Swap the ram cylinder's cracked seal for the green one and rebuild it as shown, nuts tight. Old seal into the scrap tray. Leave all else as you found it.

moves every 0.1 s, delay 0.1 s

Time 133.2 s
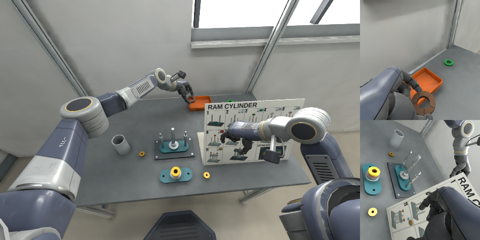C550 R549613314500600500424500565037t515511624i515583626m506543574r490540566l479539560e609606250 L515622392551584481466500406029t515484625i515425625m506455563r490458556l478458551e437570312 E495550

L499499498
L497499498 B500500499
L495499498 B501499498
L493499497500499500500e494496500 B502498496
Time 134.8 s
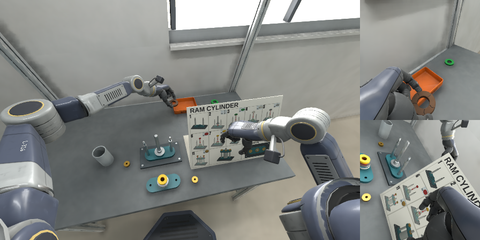C550 R549613314500600500424500565037t515511624i515583626m506543574r490540566l479539560e609606250 L490622385553584487476500403029t515484625i515425625m506455563r490458556l478458551e411566303 E495550

L468499486500496500500e474494483 B509491479
L467499485500496500500e475493482 B509491478
L466499484499496500500e475494479 B509490478
L466499483500496500500 B510490477
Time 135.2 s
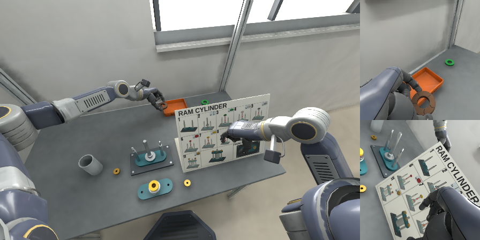C550 R549613314500600500424500565037t515511624i515583626m506543574r490540566l479539560e609606250 L476622379554584491483500401029t515484625i515425625m506455563r490458556l478458551e399563295 E495550

L466500482500495500500 B510490477
L466500481499495500500 B510490476
L466499481500496500500e479496474 B510490476
L466499480500496500500e481496474 B511490476
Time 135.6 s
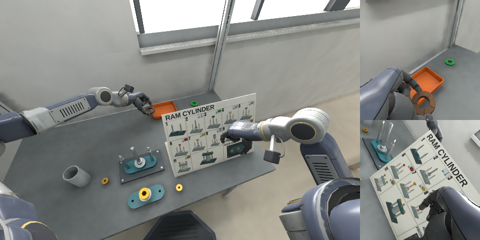C550 R549613314500600500424500565037t515511624i515583626m506543574r490540566l479539560e609607250 L461623371554584495490500400029t515484625i515425625m506455563r490458556l478458551e388561284 E495550

L466499479500495500500e482495473 B511489476
L467500479500495500500 B510489476
L468500478499496500500 B510490476
L469499477499496500500 B510490476
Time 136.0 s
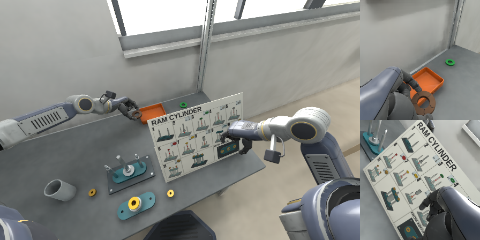C550 R549613314500600500424500565037t515511624i515583626m506543574r490540566l479539560e609606250 L446622363554584499498500400029t515484625i515425625m506455563r490458556l478458551e379558271 E495550

L469499478500495500500 B510490477
L470500478500495500500e490500469 B510490478
L472499478500496500500e491498469 B510490478
L473499478500496500500e494501471 B509490478
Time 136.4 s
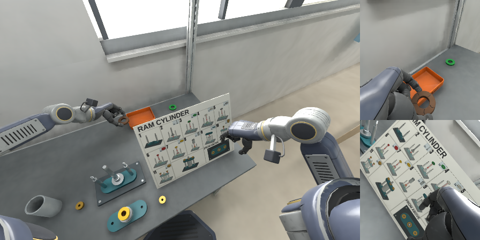C550 R549613314500600500424500565037t515511624i515583626m506543574r490540566l479539560e609606251 L432622354554584503505500400029t515484625i515425625m506455563r490458556l478458551e374559257 E495550

L474499478500496500500e495503470 B508491479
L476499478500497500500e497505472 B508492480
L477499479500497500500e498503473 B508492482
L479500481500497500500 B508492483
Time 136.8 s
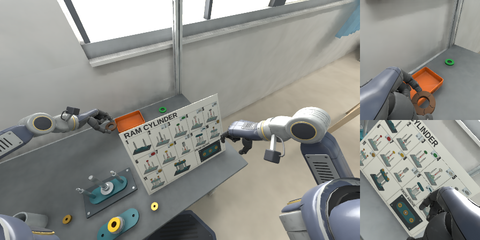C550 R549613314500600500424500565037t515511624i515583626m506543574r490540566l479539560e609606251 L421622345554584506511500401029t515484625i515425625m506455563r490458556l478458551e372560244 E495550

L480500482499497500500 B507493484
L483499483500497500500 B507494484
L484499484500497500500 B506494486
L485500485500498500500 B505494487
